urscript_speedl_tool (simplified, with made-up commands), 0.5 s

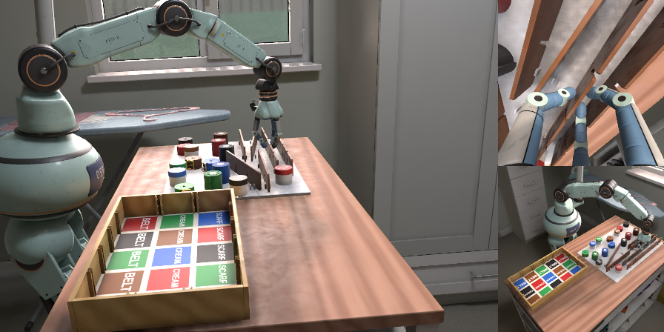R 52 421 1575, 0 100 0, 100 0 9, 19, tips 0 -18 147, 16 9 146, -15 8 146. Base. Camera 475, -1 30 95, 100 4 0

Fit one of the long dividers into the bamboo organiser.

speedl(in_tool([0.000, 0.000, 0.006, 0.00, 0.00, 0.00]), a=5)
rq_move(234)
set_thumb([0.000, 0.010, 0.001])
set_index([-0.009, -0.004, 0.000])
set_middle([0.007, -0.004, 0.000])
set_base([0.000, 0.000, 0.000])
